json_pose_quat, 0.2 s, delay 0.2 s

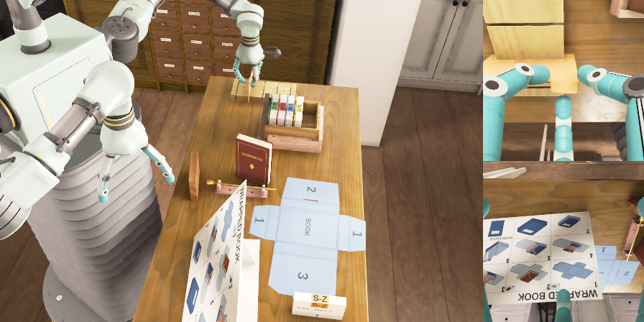R 378 -59 348, 0 0 -100, 0 100 0, 142, tips 0 -82 147, 71 41 147, -71 41 147. L 174 631 100, 1 0 -100, 86 -51 1, 31, tips 0 24 147, 21 -12 147, -20 -12 147. Base. Camera 985 -456 1098, -43 55 -72, 79 61 0
{"right": {"position": [0.378, -0.059, 0.348], "rotation": [0.001, 0.000, -1.000, 0.001], "gripper": 0.142, "thumb": [0.000, -0.082, 0.147], "index": [0.071, 0.041, 0.147], "middle": [-0.071, 0.041, 0.147]}, "left": {"position": [0.174, 0.631, 0.100], "rotation": [0.001, 0.869, 0.495, 0.004], "gripper": 0.031, "thumb": [0.000, 0.024, 0.147], "index": [0.021, -0.012, 0.147], "middle": [-0.020, -0.012, 0.147]}, "base": [0.000, 0.000, 0.000]}

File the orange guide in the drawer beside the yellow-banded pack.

{"right": {"position": [0.378, -0.060, 0.348]}, "left": {"gripper": 0.021, "thumb": [0.000, 0.019, 0.147], "index": [0.017, -0.010, 0.147], "middle": [-0.016, -0.010, 0.147]}}
